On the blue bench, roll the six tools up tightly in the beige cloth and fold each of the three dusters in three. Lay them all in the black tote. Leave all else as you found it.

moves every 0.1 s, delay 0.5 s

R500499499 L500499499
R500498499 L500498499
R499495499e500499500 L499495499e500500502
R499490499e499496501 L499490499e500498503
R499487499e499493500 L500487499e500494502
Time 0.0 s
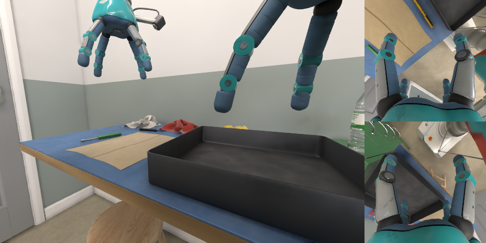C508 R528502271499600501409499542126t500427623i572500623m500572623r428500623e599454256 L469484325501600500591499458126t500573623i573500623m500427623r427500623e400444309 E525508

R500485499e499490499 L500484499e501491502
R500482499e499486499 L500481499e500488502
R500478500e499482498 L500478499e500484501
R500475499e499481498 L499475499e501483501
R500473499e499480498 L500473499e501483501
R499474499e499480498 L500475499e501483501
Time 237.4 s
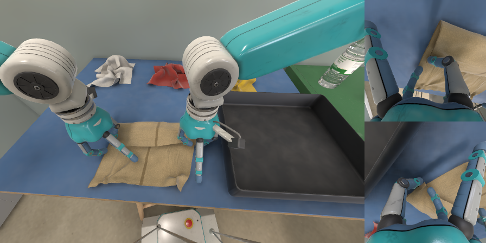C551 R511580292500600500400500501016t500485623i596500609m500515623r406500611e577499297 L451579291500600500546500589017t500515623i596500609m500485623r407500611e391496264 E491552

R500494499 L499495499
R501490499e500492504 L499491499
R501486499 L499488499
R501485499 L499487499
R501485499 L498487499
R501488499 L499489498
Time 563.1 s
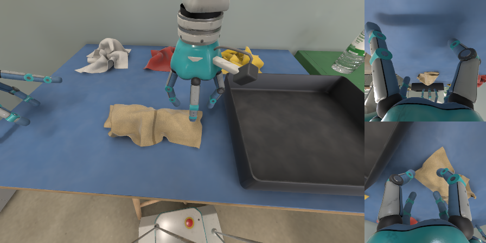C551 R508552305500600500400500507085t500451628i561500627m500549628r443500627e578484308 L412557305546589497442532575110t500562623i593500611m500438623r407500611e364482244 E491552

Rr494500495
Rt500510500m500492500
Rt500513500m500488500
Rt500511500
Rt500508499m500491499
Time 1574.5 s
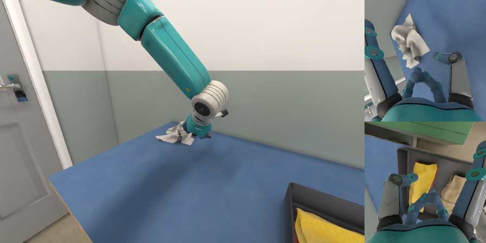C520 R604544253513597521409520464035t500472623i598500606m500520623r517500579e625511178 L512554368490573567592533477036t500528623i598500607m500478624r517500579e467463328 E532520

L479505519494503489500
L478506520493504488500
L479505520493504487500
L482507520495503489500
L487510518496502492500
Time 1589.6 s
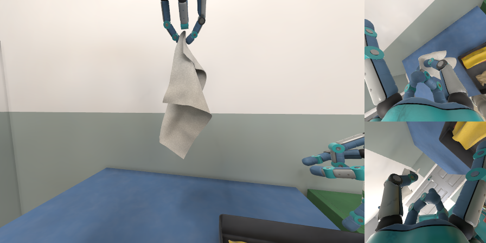C506 R555527309415529544453496412035t500472623i598500606m500520623r517500579e615544223 L501462332511573567599493492001t500505621i598500607m500491623r517500579e426418278 E509506

R469502513507496514500 L506495498
R471503513507496514500 L506495498
R474503512506496513500 L505495498
R477502510505496511500 L505495498
R482501507504497509500 L504496498
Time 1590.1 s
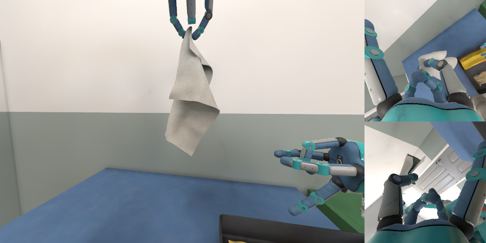C506 R544526315407498537463497407035t500472623i598500606m500520623r517500579e599553229 L504460332511573567599493492001t500505621i598500607m500491623r517500579e429418278 E509506

R488501505503498506500 L503497499
R494500502502499503500
R498499501
hold
hold
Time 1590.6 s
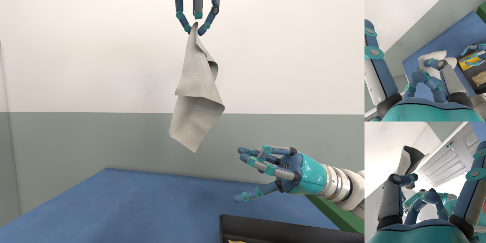C506 R529528322408472528471499404035t500472623i598500606m500520623r517500579e581556236 L507458331511573567599493492001t500505621i598500607m500491623r517500579e432417277 E509506

hold
hold
hold
hold
hold
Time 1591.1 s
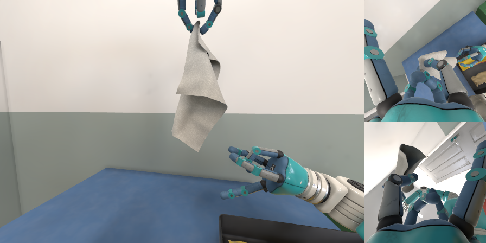C506 R526528323409468526473500404035t500472623i598500606m500520623r517500579e578556238 L508457331511573567599493492001t500505621i598500607m500491623r517500579e433417277 E509506

hold
hold
hold
hold
hold
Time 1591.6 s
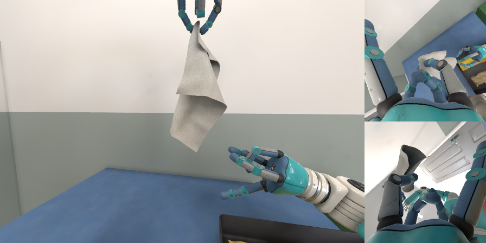C506 R527528323409468526473500404035t500472623i598500606m500520623r517500579e578556238 L508457331511573567599493492001t500505621i598500607m500491623r517500579e432417277 E509506

hold
hold
hold
hold
hold
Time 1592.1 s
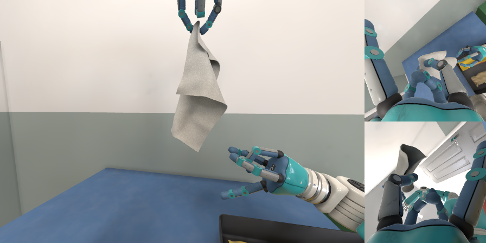C506 R527528323409468526473500404035t500472623i598500606m500520623r517500579e578556238 L508457331511573567599493492001t500505621i598500607m500491623r517500579e433417277 E509506

hold
hold
hold
hold
R495499503498499501500
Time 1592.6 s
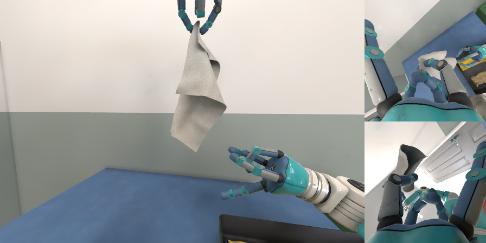C506 R527528323409468526473500404035t500472623i598500606m500520623r517500579e578556238 L508457331511573567599493492001t500505621i598500607m500491623r517500579e433417277 E509506

R490499509496498501500
R484498515494498502500
R480498519493497502500
R477497519493497502500
R475494516494498501500
R476492511
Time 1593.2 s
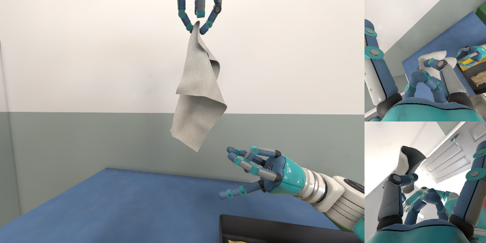C506 R524528326409468526474496403035t500472623i598500606m500520623r517500579e577555240 L508457331511573567599493492001t500505621i598500607m500491623r517500579e432417277 E509506

R478492507 L500498498
R483493504
R487494502
R494496501
R498498500
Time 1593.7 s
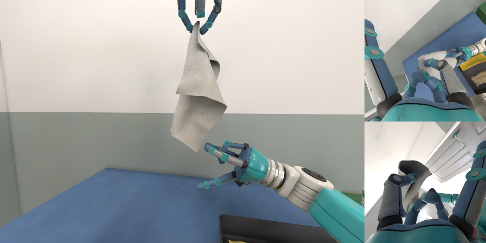C506 R512526334409468525478486403035t500472623i598500606m500520623r517500579e570551249 L508457331511573567599493492001t500505621i598500607m500491623r517500579e433417277 E509506

hold
hold
Rt500508501m500496501
Rt500507501m500496500
Rt500507501m500495500
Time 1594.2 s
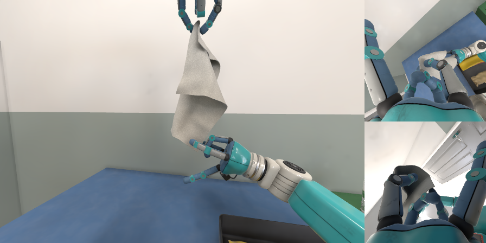C506 R507525336409468526478486404035t500472623i598500606m500520623r517500579e567549251 L508457331511573567599493492001t500505621i598500607m500491623r517500579e433417277 E509506

Rt500507501m500494499
Rt500507500m500494499
Rt500509499m500494498
Rt500511497m500493498
Rt500511497m500493498
Rt500510496m500493498
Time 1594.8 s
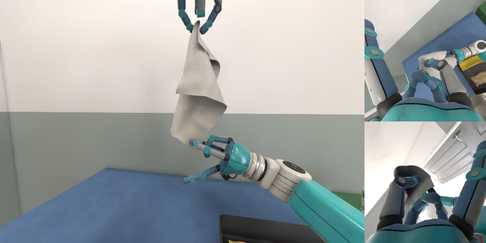C506 R507525336409468526478486404021t500480625i598500606m500515624r517500579e567549251 L508457331511573567599493492001t500505621i598500607m500491623r517500579e433417277 E509506

Rt500507496m500493497
Rt500505497
hold
hold
hold
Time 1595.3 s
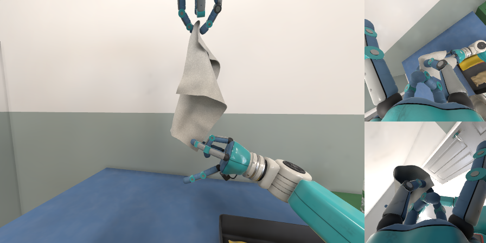C506 R507525336409468526478486404000t500494622i598500606m500507622r517500579e567549251 L508457331511573567599493492001t500505621i598500607m500491623r517500579e433417277 E509506

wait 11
R501497498500501498500 L495499500499499498500
R502494497500501494500 L490500501497497496500
R503492497500502490500e520498501 L485501503495496494500
R504490497500502487500 L482501504493495492500
R504490496500502486500 L480502504493495492500
R504490496501502486500 L479502504493495492500e477504501
R504489496501503486500 L479502504493495491500
R505488496500503486500 L479502504493495491500
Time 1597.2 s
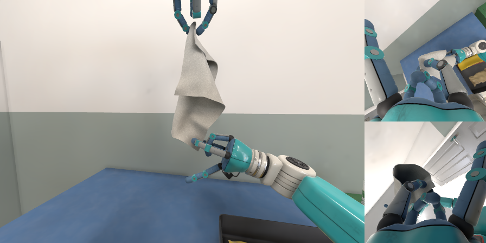C506 R507523335407476528475488404000t500495622i598500606m500506622r517500579e572549251 L504458332512575564599487496001t500505621i598500607m500491623r517500579e428418278 E509506

R505488496500502486500 L479503504493495491500
R504487496500502487500 L479504504493494492500
R503487495500503487500 L480506503493494492500
R503487494501503486500 L481507503493495491500
R502487494501502486500 L481508502493495491500
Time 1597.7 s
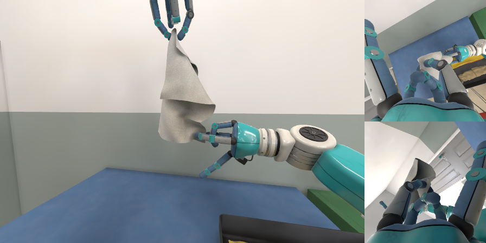C506 R510518334405501532468497405000t500495622i598500606m500506622r517500579e585544254 L493460335520581555595471508001t500505621i598500607m500491623r517500579e415421280 E509506

R502487495500502486500 L482508502493495492500
R502487494500502486500 L483509501493495492500
R502486493500502486500 L484510501493495491500
R502485492500502486500 L484512500493495491500
R502484492501502486500 L484513501493495491500
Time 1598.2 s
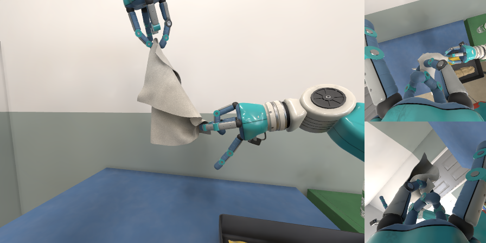C506 R512512332410524537464506407000t500495622i598500606m500506622r517500579e595535260 L482464337528584546588458523001t500505621i598500607m500491623r517500579e403426281 E509506

R502483493501503486500 L485513500493495492500
R501483493500503486500 L485513500493495492500
R501483492500502486500 L486514499493494491500e484509495
R501483491501502486500 L487514498493494491500
R501483491501503487500 L489514498493495492500
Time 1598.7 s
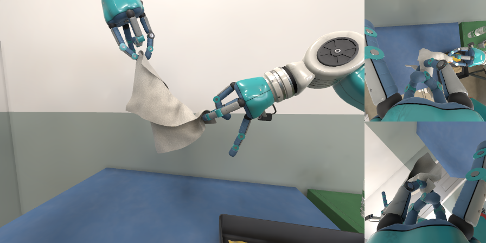C506 R514506329422547541463517409000t500495622i598500606m500506622r517500579e600521267 L473471338538584538577448537001t500505621i598500607m500491623r517500579e392433280 E509506

R500483492500503487500 L490516497493495492500
R500481491500502486500 L491518496493495491500
R500479490500502486500e488469512 L492520494493495491500
R499479489500502486500 L494522492493495491500
R498479489500502486500 L496523491493495491500
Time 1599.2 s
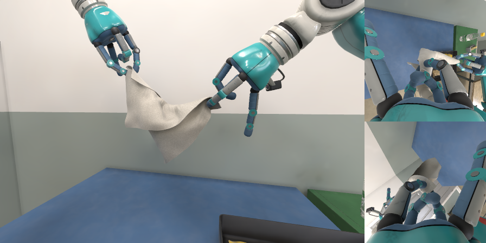C506 R515497325439565545463527411000t500495622i598500606m500506622r517500579e600505275 L466479338548582531564443552001t500505621i598500607m500491623r517500579e383439278 E509506

R498479489501502486500 L497523491493495492500
R498479489501502486500e488462505 L498522491493495492500
R499480490500502487500e490457501 L499520492493495492500
R499483491500502489500e494461498 L500517492494496493500
R499487493500502492500e495470497 L500513494496497495500
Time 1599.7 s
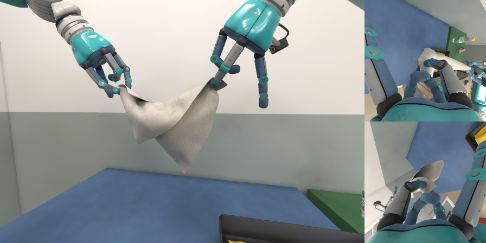C506 R515487320460578547467536413000t500495622i598500606m500506622r517500579e594487281 L463492335559576526548441565001t500505621i598500607m500491623r517500579e375447276 E509506

R499490495500501494500e496478497 L500509496497498496500
R500494497 L499504497
L500499498500499499500
hold
R500499499501500500500 L500499499
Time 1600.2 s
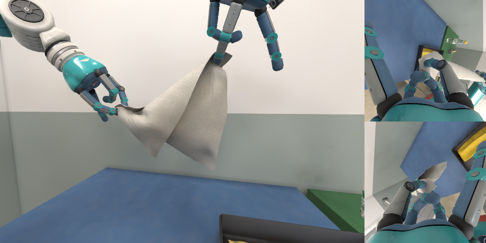C506 R515478316481585549473543414000t500495622i598500606m500506622r517500579e589466282 L463503331567571522534444576001t500505621i598500607m500491623r517500579e372452275 E509506

hold
hold
hold
hold
hold
